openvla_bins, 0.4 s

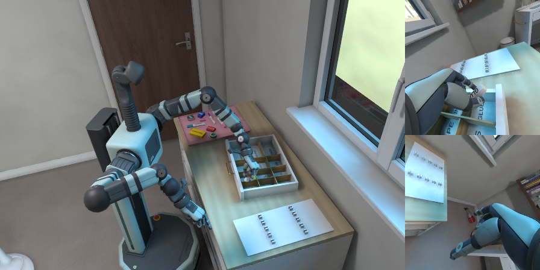R -14 345 1259, 10 79 60, 87 23 -44, 61, tips 13 -11 103, 12 90 104, 5 37 62, -8 34 55. L 231 220 1621, -18 94 29, -68 -33 66, 10, tips 13 -23 104, 13 -54 105, 5 -38 54, -8 -35 49. Base. Camera 2025, -9 -79 -60

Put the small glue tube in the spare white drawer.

128 128 128 128 128 128 193 128 128 128 128 128 128 128 128 128 128 128 128 129 142 137 125 132 128 0 129 128 129 128 128 128 128 128 128 128 127 127 128 128 128
